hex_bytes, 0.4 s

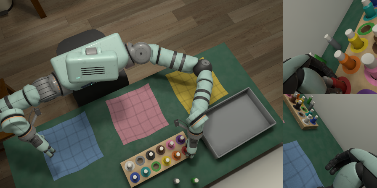R -367 981 147, 0 100 0, 67 0 -75, 36, tips 13 15 104, 18 64 105, 3 64 105. L 227 1094 153, -1 100 0, -2 0 100, 18, tips 13 -23 105, 18 -53 105, 3 -54 105. Base. Camera 1152, 1 93 36, 100 -1 0

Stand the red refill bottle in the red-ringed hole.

8008008008008008008B7800800800800800800800800800800800800800800800B617F287A81280779C8127FE7B780E800800800
